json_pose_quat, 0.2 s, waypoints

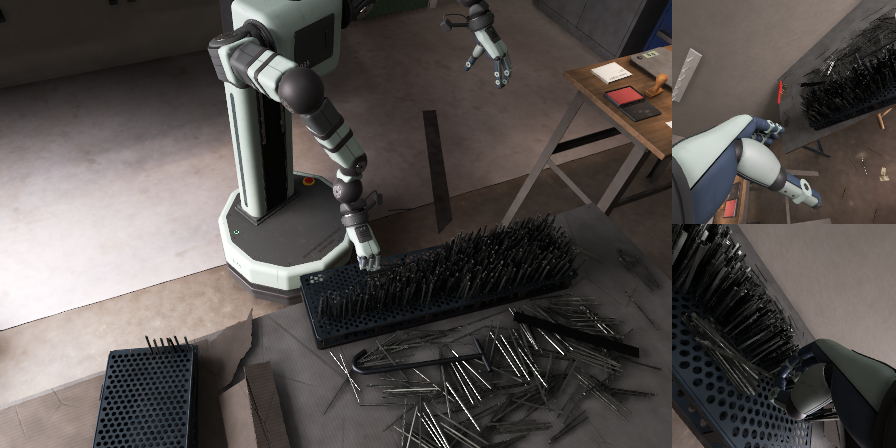R 561 -247 113, 15 -11 -98, 91 -38 18, 0, tips 15 31 90, 16 44 92, 5 38 56, -8 35 50. L 504 221 409, 0 0 -100, -100 0 0, 81, tips 13 10 103, 18 -89 104, 3 -89 105, -11 -90 102. Base. Camera 987 -880 1161, -42 49 -76, 73 68 4
{"right": {"position": [0.561, -0.247, 0.113], "rotation": [0.087, 0.829, 0.551, 0.034], "gripper": 0.000, "thumb": [0.015, 0.031, 0.090], "index": [0.016, 0.044, 0.092], "middle": [0.005, 0.038, 0.056], "ring": [-0.008, 0.035, 0.050]}, "left": {"position": [0.504, 0.221, 0.409], "rotation": [0.001, 0.707, -0.707, -0.001], "gripper": 0.081, "thumb": [0.013, 0.010, 0.103], "index": [0.018, -0.089, 0.104], "middle": [0.003, -0.089, 0.105], "ring": [-0.011, -0.090, 0.102]}, "base": [0.000, 0.000, 0.000]}

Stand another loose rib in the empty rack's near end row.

{"right": {"position": [0.579, -0.237, 0.138], "rotation": [0.192, 0.761, 0.618, -0.043], "thumb": [0.014, 0.034, 0.089], "index": [0.017, 0.040, 0.090]}}
